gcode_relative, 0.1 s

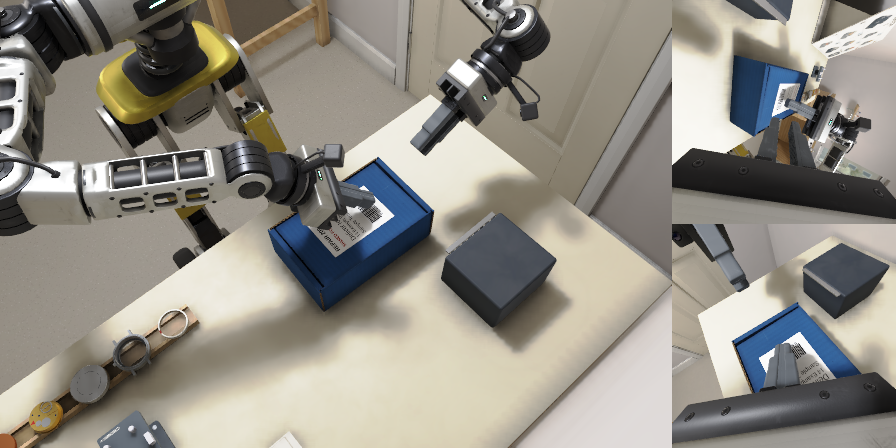R 522 44 961, 30 68 -67, 91 -41 0, 0. L 528 156 1005, -3 -87 -50, -1 -50 87, 15. Camera 887 -253 1682, -43 28 -86, 63 77 -6

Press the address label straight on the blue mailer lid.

T1 G91 G1 X0.2 Y1.2 Z-5.0
